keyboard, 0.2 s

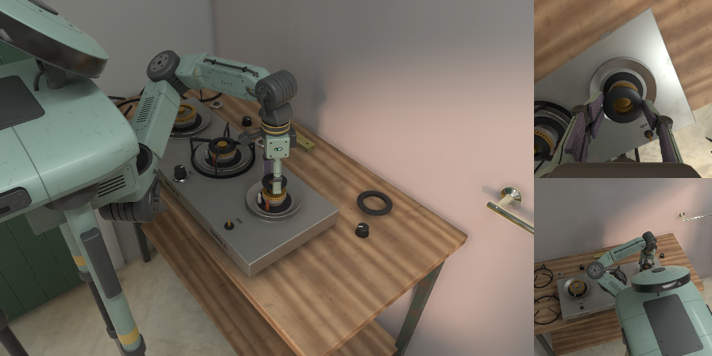R 26 698 813, 0 100 0, 14 0 -99, 62. Base. Camera 840, 1 65 76, 100 -1 0

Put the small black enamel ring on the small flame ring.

> f10 x11
